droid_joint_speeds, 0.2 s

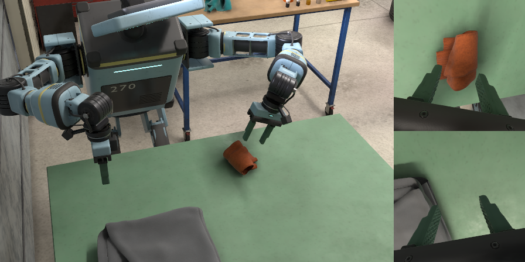R joints 133 33 -89 83 95 -95 -36, 598 -194 164, 9 -1 -100, -99 6 -9, 61. L joints 128 66 -93 101 112 -81 31, 502 310 103, -1 -38 -93, -6 -92 38, 54. Torso joints 347. Base. Camera 1702 -267 1091, -77 24 -59, 30 95 0

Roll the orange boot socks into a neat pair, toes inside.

[0.00, 0.00, 0.00, 0.00, 0.00, 0.00, 0.00, 0.45, 0.13, -0.22, -0.07, 0.23, -0.41, -0.12, 0.61, 0.51, 0.000, 0.000, 0.000, 0.00]
